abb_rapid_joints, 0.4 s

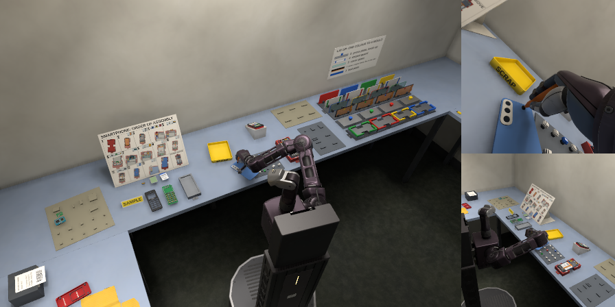R joints 117 13 -117 113 39 -71 110, 542 62 870, 45 4 -89, 88 16 45, 0, tips 13 33 104, 21 46 106, 5 45 105, -9 36 47, -18 35 43. Torso joints 461. Base. Camera -716 481 2276, 67 -20 -72, -27 -96 1
MoveAbsJ [117.1,13.0,-117.2,113.5,38.9,-71.2,109.8], vmax, fine, tool0;
g_MoveTo 0.2;
Set_thumb [12.8,32.7,103.8];
Set_index [21.3,45.7,105.7];
Set_middle [5.3,45.4,105.2];
Set_ring [-8.8,35.8,47.2];
Set_little [-18.3,34.8,43.2];
Set_torso [461.0];
Set_base [0.0,0.0,0.0];

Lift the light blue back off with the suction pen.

MoveAbsJ [117.7,13.2,-116.7,113.3,39.7,-71.1,109.1], vmax, fine, tool0;
g_MoveTo 0.0;
Set_thumb [14.8,40.7,101.8];
Set_index [18.3,39.7,103.7];
Set_middle [5.1,41.1,103.2];
Set_ring [-8.5,35.7,47.3];
Set_little [-18.0,34.8,43.2];
